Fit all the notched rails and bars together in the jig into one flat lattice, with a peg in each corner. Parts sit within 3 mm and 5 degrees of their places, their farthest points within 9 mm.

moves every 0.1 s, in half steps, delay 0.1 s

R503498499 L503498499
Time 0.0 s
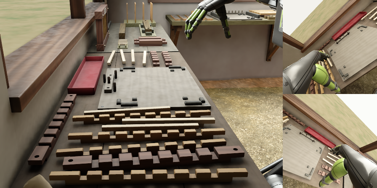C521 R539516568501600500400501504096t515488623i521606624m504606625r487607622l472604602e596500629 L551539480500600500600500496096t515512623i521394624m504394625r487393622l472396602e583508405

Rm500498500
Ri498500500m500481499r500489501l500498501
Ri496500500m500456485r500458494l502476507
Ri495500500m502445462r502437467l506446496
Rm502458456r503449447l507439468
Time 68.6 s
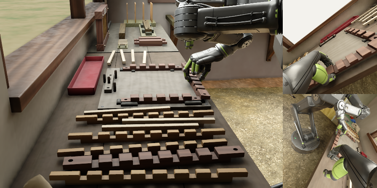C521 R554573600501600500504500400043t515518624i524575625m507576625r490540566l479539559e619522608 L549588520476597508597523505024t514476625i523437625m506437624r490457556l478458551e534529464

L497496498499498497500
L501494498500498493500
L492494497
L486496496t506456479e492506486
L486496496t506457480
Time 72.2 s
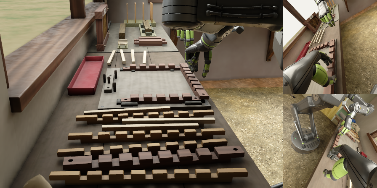C521 R553573600501600500504500400043t515518624i524575625m507576625r490540566l479539559e620522608 L555581523501600508542507410043t515482624i523425625m506425625r490460566l478461559e524516433

L508498503496538500500
L508498503497538501500e503468502
L508498503497536501500
L508500503496536500500
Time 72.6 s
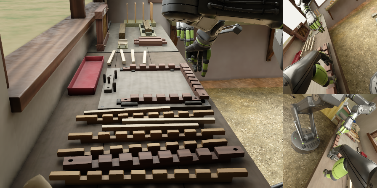C521 R553573600501600500504500400043t515518624i524575625m507576625r490540566l479539559e620522608 L556581524502600504515504401043t515482624i523425625m506425625r490460566l478461559e524510432

L504510500496530502500
L501520498499522502500
L499532497498512499500
L495534497
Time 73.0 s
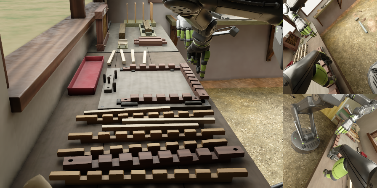C521 R553573600501600500504500400043t515518624i524575625m507576625r490540566l479539559e620522608 L557583525502600502493502400043t515482624i523425625m506425625r490460566l478461559e525506435

L485522498
L479508496502500501500
L474500496
L472500496
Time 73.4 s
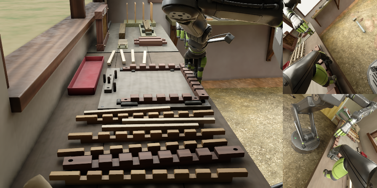C521 R553573600501600500505500400043t515518624i524575625m507576625r490540566l479539559e620522608 L555588525503600501491502400043t516482624i523425625m506425625r490460566l478461559e525509435

L464500497
L460500496
L460502496t494501500
L464502497t493501500m498501500
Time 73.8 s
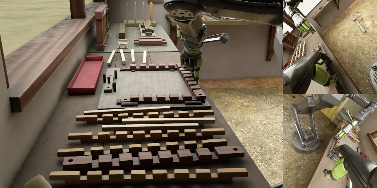C521 R554573600501600500504500400043t515518624i524575625m507576625r490540566l479539559e620522608 L551588524503600502490502401042t519481624i523425625m508424625r490460566l478461559e525508434

L473502495t492501500e502492501
L483500497t492501500e502490504
L499500497t491501500m497501500e501496506
L514500500t490501500m497502500
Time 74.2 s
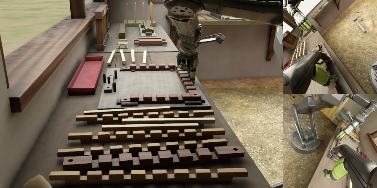C521 R554573600501600500505500400043t515518624i524575625m507576625r490540566l479539559e619522608 L548588524503600502490502401042t519481624i523425625m508424625r490460566l478461559e525507433

L514500500t492501500
L508498498
Lm501500500
Lt498500499m501499500
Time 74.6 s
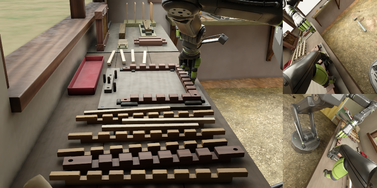C521 R553573600501600500505500400043t515518624i524575625m507576625r490540566l479539559e619522608 L550589524503600501491502400042t511482625i523425625m505426625r490460566l478461559e525508434

Lt500500499m501499500
hold
Lt502500500
Lt503500500
Lt504500500
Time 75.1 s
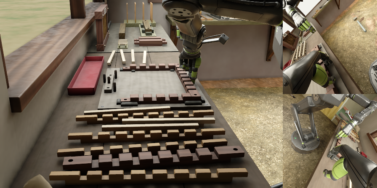C521 R553573600501600500504500400043t515518624i524575625m507576625r490540566l479539559e620522608 L550588524502600502491502400042t511482624i523425625m506425625r490460566l478461559e525507434

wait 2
L502498497
hold
L502500497
hold
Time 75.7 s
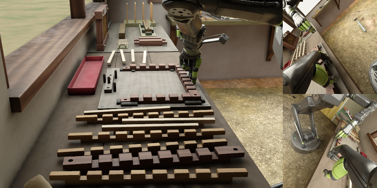C521 R553573600501600500505500400043t515518624i524575625m507576625r490540566l479539559e620522608 L550588524502600501491502400042t515482624i523425625m506425625r490460566l478461559e525507434

hold
L501484498t500496500i500505500m500505500
L500468500
L496448507i500505500m500505500
